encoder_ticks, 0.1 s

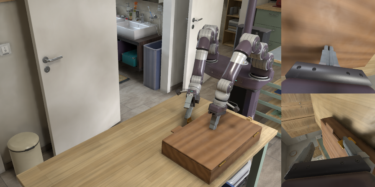R joints -25 40 32 77 0 -35 -91, 635 79 145, 82 38 -42, -38 -18 -91, 94. L joints 4 53 -3 87 2 29 -96, 596 222 105, 25 0 -97, 97 0 25, 4. Torso joints 777. Base. Camera 1702 842 953, -61 -64 -47, -73 69 0
1763,2507,2414,2928,2050,1650,1018,94,2093,2646,2009,3043,2070,2377,960,4,777,0,0,2048

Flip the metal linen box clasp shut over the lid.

1759,2513,2411,2920,2048,1648,1030,94,2094,2653,2011,3039,2073,2371,957,7,776,0,0,2048
